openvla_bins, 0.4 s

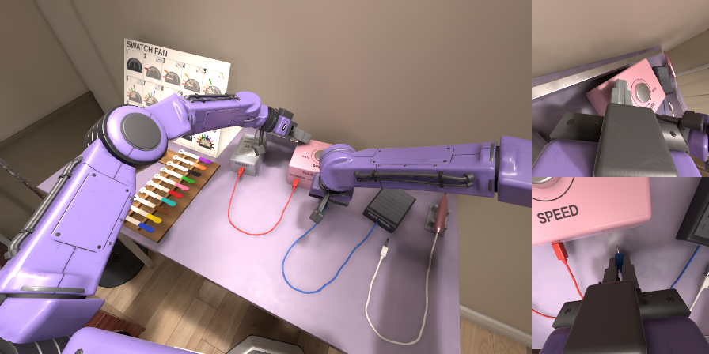R 165 70 672, 9 43 90, 94 26 -22, 12. L 120 -118 740, 83 28 47, 37 35 -86, 0. Base. Camera 605, 0 -64 -77

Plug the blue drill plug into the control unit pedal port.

131 126 129 128 127 127 0 128 128 128 128 128 128 0 128 128 128
